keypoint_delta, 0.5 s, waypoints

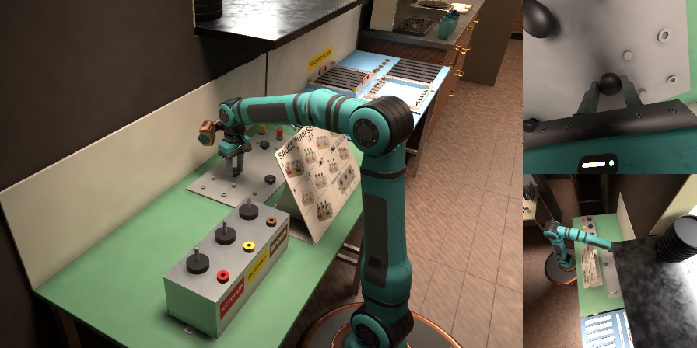R -70 824 1291, 0 100 -1, -70 0 -71, 38. Base. Camera 1666, 2 54 84, 100 -3 0

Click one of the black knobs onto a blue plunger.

R485400356490501496509501506 B500500500
